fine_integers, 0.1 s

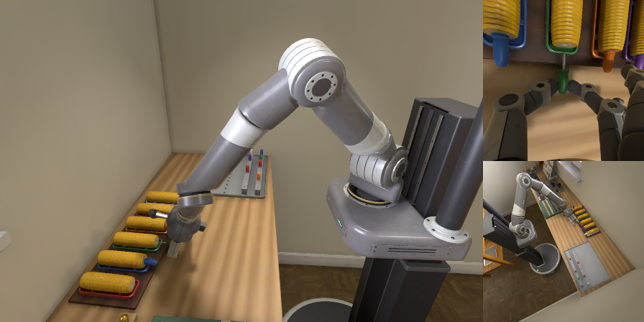R 653 29 44, 35 -31 -88, -7 -95 31, 11, tips 0 -19 175, 30 95 176, 0 15 177, -30 96 176. Base. Camera 413 692 660, 4 -90 -43, -100 -4 1
65349,2896,4370,27695,-110,5231,1132,0,-1944,17521,3034,9478,17608,0,1518,17743,-3034,9580,17610,0,0,0

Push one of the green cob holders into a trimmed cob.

66205,2733,4472,27692,-112,5225,0,0,-1168,17273,3034,9443,17624,0,259,17231,-3034,9548,17624,1,0,3
